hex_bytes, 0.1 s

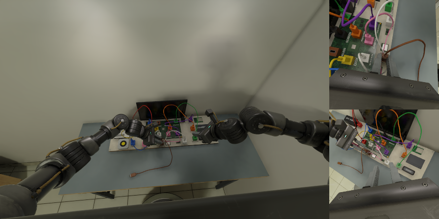R 164 602 331, -41 81 42, 71 0 70, 29. L -30 762 361, 61 79 5, 8 1 -100, 16. Base. Head -5 52. Camera 827, 0 79 62, 100 0 0

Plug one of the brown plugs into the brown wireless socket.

800800800800800800BB5800800800800800800FEE800800800800800
